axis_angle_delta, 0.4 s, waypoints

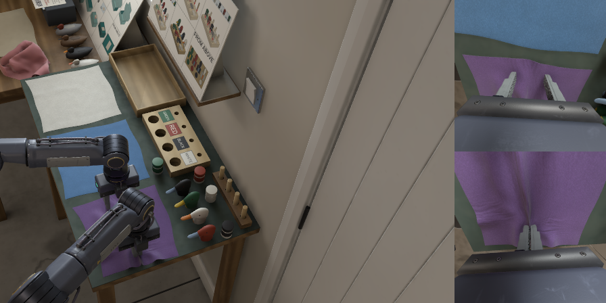R 587 -66 13, 0 1 -100, 100 -9 0, 2. L 610 105 16, 0 0 -100, 100 -9 0, 54. Base. Camera 279 -762 1362, 40 50 -76, 85 -51 11

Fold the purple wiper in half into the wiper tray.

right position: 0.0 -0.1 -0.4; rotation: -0.90 0.42 -0.07 0.3; gripper: 0.1
left position: 0.0 0.0 -0.7; rotation: 0.34 -0.58 0.74 0.1; gripper: 5.0
